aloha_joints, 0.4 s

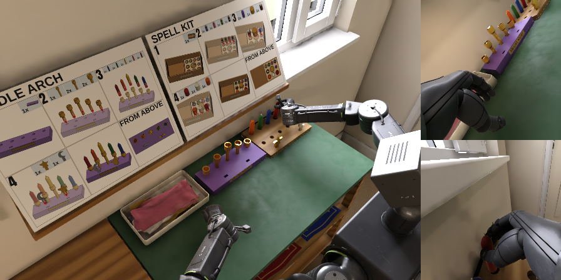R joints 90 42 -111 73 31 -69 167, 711 -393 102, 79 -6 -61, -7 -100 0, 15, tips 12 27 104, 19 54 105, 5 54 105, -9 35 47, -18 35 43. L joints 103 68 -123 130 37 -39 62, 467 187 69, 15 -8 -99, -88 45 -17, 38, tips 13 -14 105, 18 -64 105, 3 -64 105, -10 -65 102, -23 -67 92. Torso joints 651. Base. Camera 19 597 1091, 53 -45 -72, -65 -76 0
[1.797, 1.185, -2.143, 2.277, 0.643, -0.673, 1.082, 0.47, 0.013, -0.014, 0.105, 0.018, -0.064, 0.105, 0.003, -0.064, 0.105, -0.010, -0.065, 0.102, -0.023, -0.067, 0.092, 1.565, 0.736, -1.933, 1.268, 0.541, -1.212, 2.919, 0.18, 0.012, 0.027, 0.104, 0.019, 0.054, 0.105, 0.005, 0.054, 0.105, -0.009, 0.035, 0.047, -0.018, 0.035, 0.043, 0.651, 0.000, 0.000, 0.000]

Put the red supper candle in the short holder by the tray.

[1.794, 1.184, -2.144, 2.276, 0.640, -0.672, 1.084, 0.47, 0.013, -0.014, 0.105, 0.018, -0.064, 0.105, 0.003, -0.065, 0.105, -0.010, -0.064, 0.102, -0.023, -0.067, 0.092, 1.653, 0.885, -1.966, 1.542, 0.516, -1.237, 2.901, 0.00, 0.013, 0.039, 0.100, 0.019, 0.049, 0.103, 0.005, 0.047, 0.103, -0.009, 0.036, 0.047, -0.018, 0.035, 0.043, 0.652, 0.000, 0.000, 0.000]
